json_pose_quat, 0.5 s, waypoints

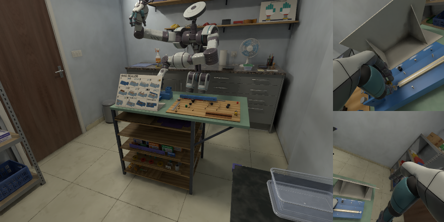R 649 -222 1494, 0 0 -100, 100 0 0, 119, tips 21 -14 152, 30 130 154, 6 130 155. L 625 -16 940, 0 2 -100, -96 -29 -1, 10, tips 21 -43 153, 34 -72 154, 9 -74 154. Base. Camera 1834 1044 1395, -70 -58 -41, -63 78 -4
{"right": {"position": [0.649, -0.222, 1.494], "rotation": [0.001, -0.707, -0.708, 0.000], "gripper": 0.119, "thumb": [0.021, -0.014, 0.152], "index": [0.030, 0.130, 0.154], "middle": [0.006, 0.130, 0.155]}, "left": {"position": [0.625, -0.016, 0.940], "rotation": [0.007, -0.803, 0.595, 0.005], "gripper": 0.010, "thumb": [0.021, -0.043, 0.153], "index": [0.034, -0.072, 0.154], "middle": [0.009, -0.074, 0.154]}, "base": [0.000, 0.000, 0.000]}

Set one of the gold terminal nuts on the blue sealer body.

{"right": {"position": [0.649, -0.221, 1.494], "rotation": [0.000, -0.707, -0.707, -0.001]}, "left": {"position": [0.625, -0.016, 0.928], "rotation": [0.004, -0.803, 0.596, 0.003], "gripper": 0.000, "thumb": [0.022, -0.055, 0.150], "index": [0.033, -0.066, 0.153], "middle": [0.009, -0.067, 0.152]}}
